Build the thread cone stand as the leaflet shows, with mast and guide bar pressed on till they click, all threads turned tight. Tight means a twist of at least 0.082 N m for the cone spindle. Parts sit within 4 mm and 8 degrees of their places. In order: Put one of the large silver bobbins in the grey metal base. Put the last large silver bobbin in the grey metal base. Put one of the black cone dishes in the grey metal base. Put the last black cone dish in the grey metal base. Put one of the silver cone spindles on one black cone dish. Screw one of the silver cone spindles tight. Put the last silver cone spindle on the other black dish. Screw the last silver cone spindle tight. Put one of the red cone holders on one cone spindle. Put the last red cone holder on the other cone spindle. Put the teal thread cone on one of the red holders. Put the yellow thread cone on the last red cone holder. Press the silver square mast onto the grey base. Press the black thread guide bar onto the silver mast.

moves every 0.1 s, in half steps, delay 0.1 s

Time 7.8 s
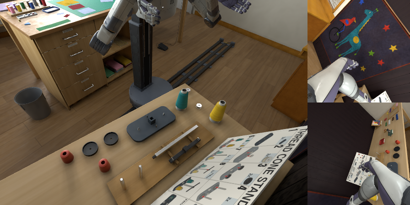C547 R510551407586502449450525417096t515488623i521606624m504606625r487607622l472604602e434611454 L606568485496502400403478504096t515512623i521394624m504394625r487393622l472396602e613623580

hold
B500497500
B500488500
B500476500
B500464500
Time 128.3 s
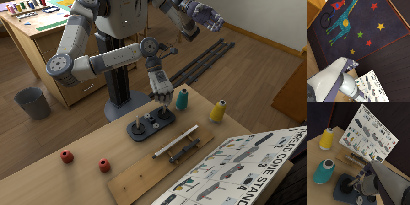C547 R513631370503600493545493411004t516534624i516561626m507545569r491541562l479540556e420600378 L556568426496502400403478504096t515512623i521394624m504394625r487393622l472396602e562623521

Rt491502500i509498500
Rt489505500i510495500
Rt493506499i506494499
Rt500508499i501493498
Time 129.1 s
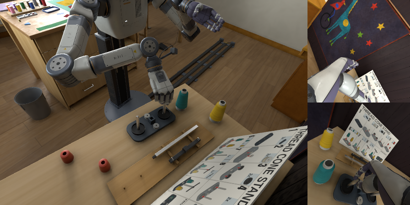C547 R513631370503600493545493411000t507541624i524554625m507545569r491541562l479540556e420600378 L556568426496502400403478504096t515512623i521394624m504394625r487393622l472396602e562623521

Rt510507498i497493497
Ri497492496
Rt509509497i496491496
Rt509510496
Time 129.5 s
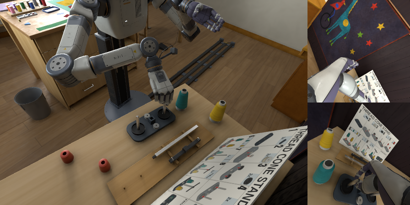C547 R513631370503600493545493411000t509538624i521556626m507545569r491541562l479540556e420600378 L556568426496502400403478504096t515512623i521394624m504394625r487393622l472396602e562623521

Rt509511496
Ri499489496
Rt508512496
Rt504499500i498501500
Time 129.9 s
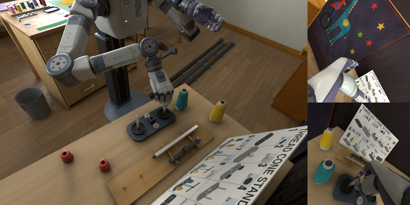C547 R513631370503600493545493411000t513537624i516558626m507545569r491541562l479540556e420600378 L556568426496502400403478504096t515512623i521394624m504394625r487393622l472396602e562623521

Rt503496500i499504500
Rt501495499i499505499
Rt498497499i503503499
Rt492500500i507500500
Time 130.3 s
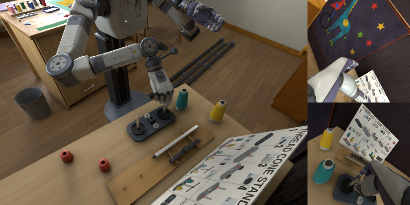C547 R513631370503600493545493411006t515532624i516562625m507545569r491541562l479540556e420600378 L556568426496502400403478504096t515512623i521394624m504394625r487393622l472396602e562623521

Rt489504500i510497500
Rt491506500i509495500
Rt497507500i503494500
Rt504509499i497491498
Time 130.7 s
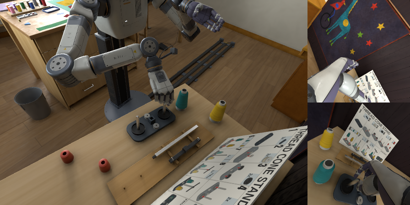C547 R513631370503600493545493411000t504536624i527558625m507545569r491541562l479540556e420600378 L556568426496502400403478504096t515512623i521394624m504394625r487393622l472396602e562623521

Rt509511498i495488497
Rt510507499i496492498
hold
Rt509506498
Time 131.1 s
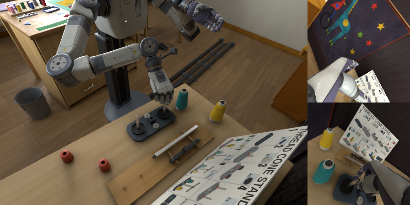C547 R513631370503600493545493411000t508540624i523554626m507545569r491541562l479540556e420600378 L556568426496502400403478504096t515512623i521394624m504394625r487393622l472396602e562623521

Rt510507498i497492497
Rt510508497i496492496
Rt510509497
Rt510510496i497491495
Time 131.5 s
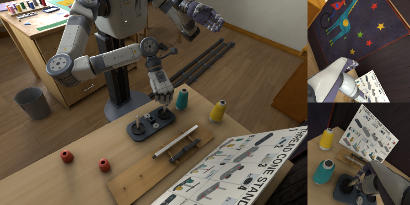C547 R513631370504600493545493411000t509538624i521556626m507545569r491541562l479540556e420600378 L556568426496502400403478504096t515512623i521394624m504394625r487393622l472396602e562623521

Rt509511496
Ri499489496
Rt503499500i498500500
Rt502497500i498503500
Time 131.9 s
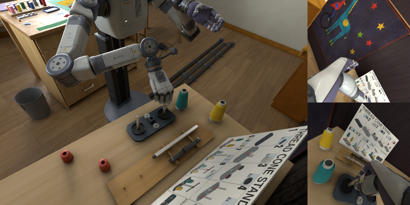C547 R513631370503600494545493411000t514537624i517558625m507545569r491541562l479540556e420600378 L556568426496502400403478504096t515512623i521394624m504394625r487393622l472396602e562623521

Rt502495500i499504500
Rt499497500i501503500
Rt494499500i505501500
Rt490503500i509498500
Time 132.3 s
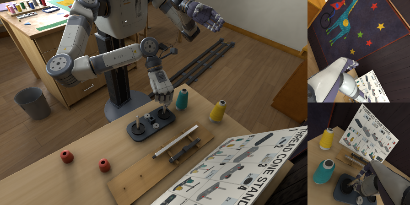C547 R513631370503600493545493411006t515532624i516562625m507545569r491541562l479540556e420600378 L556568426496502400403478504096t515512623i521394624m504394625r487393622l472396602e562623521

Rt490505500i510495500
Rt494506500i506494500
Rt502508499i500492499
Rt508511498i496490497
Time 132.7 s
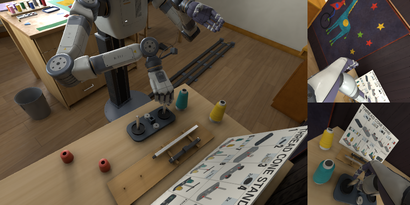C547 R513631370503600493545493411000t504537624i527557626m507545569r491541562l479540556e420600378 L556568426496502400403478504096t515512623i521394624m504394625r487393622l472396602e562623521

Rt510511498i495489496
Rt510506499i496493498
hold
Rt509507498i496493497
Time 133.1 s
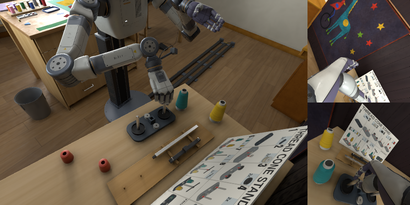C547 R513631370503600493545493411000t508540624i524555626m507545569r491541562l479540556e420600378 L556568426496502400403478504096t515512623i521394624m504394625r487393622l472396602e562623521

R500502500t509508497
Rt509509497i496491496
Rt509510496
Rt509511496i498490496
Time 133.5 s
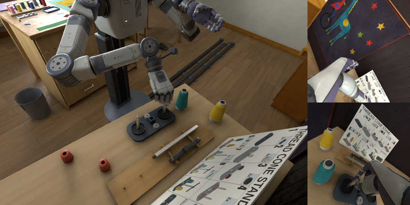C547 R513631370504600493545493411000t511537624i519557626m507545569r491541562l479540556e420600378 L556568426496502400403478504096t515512623i521394624m504394625r487393622l472396602e562623521

hold
hold
Rt503498500i499502500
Rt502495500i498505500
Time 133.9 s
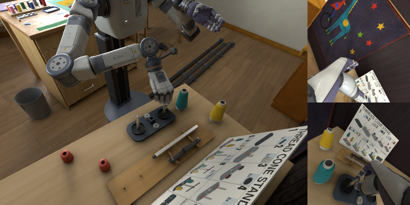C547 R513631370503600493545493411000t514537624i517558626m507545569r491541562l479540556e420600378 L556568426496502400403478504096t515512623i521394624m504394625r487393622l472396602e562623521

Ri499504499
Rt496497499i503502499
Rt491501500i508499500
Rt489505500i510496500
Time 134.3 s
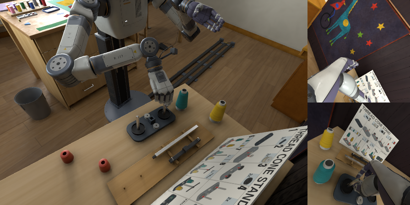C547 R513631370503600493545493411006t513532624i518562625m507545569r491541562l479540556e420600378 L556568426496502400403478504096t515512623i521394624m504394625r487393622l472396602e562623521

Rt492507500i507494500
Rt499507499i502493499
Rt506509499i497491498
Rt509511498i495489497
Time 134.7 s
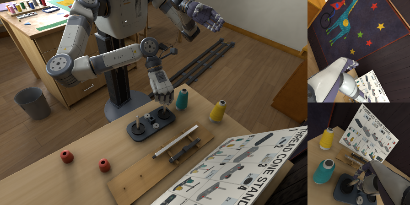C547 R513631370503600493545493411000t505539624i526555625m507545569r491541562l479540556e420600378 L556568426496502400403478504096t515512623i521394624m504394625r487393622l472396602e562623521

Rt510506499i496493498
hold
Rt509507498i497493497
Rt509508498i497492497
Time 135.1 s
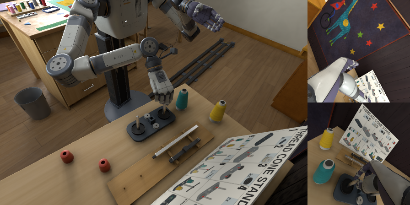C547 R513631370503600493545493411000t508539624i523555626m507545569r491541562l479540556e420600378 L556568426496502400403478504096t515512623i521394624m504394625r487393622l472396602e562623521

Rt509509497i496492496
Rt510509496i497491496
Rt509510496i497490496
Rt509511496
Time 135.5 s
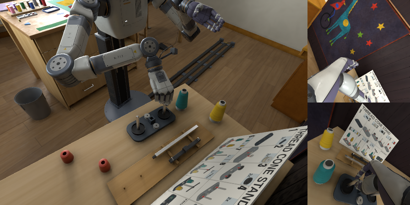C547 R513631370503600493545493411000t511537624i519557626m507545569r491541562l479540556e420600378 L556568426496502400403478504096t515512623i521394624m504394625r487393622l472396602e562623521

hold
Rt503500500i499501500
Rt501497500i499504500
Rt500495500i499504500
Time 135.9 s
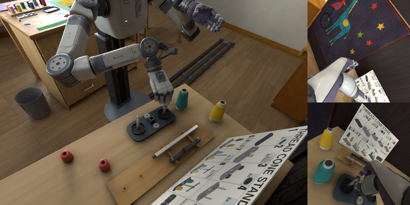C547 R513631370503600493545493411001t516536624i516559626m507545569r491541562l479540556e420600378 L556568426496502400403478504096t515512623i521394624m504394625r487393622l472396602e562623521

Rt498497499i502503499
Rt493499500i506501500
Rt490503500i510497500
Rt490506500i510495500
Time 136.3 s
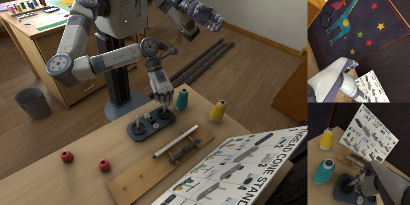C547 R513631370503600493545493411005t509533624i522562626m507545569r491541562l479540556e420600378 L556568426496502400403478504096t515512623i521394624m504394625r487393622l472396602e562623521

Rt496507499i505494499
Rt503509499i499492498
Rt508510498i494489497
Rt509510498i495489497
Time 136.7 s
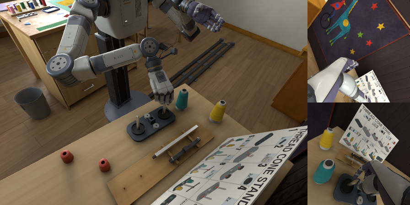C547 R513631370503600493545493411000t506540624i526554624m507545569r491541562l479540556e420600378 L556568426496502400403478504096t515512623i521394624m504394625r487393622l472396602e562623521

Rt509506499i496493498
Rt510506499
Rt510507498i497493497
Rt510508497i497492496
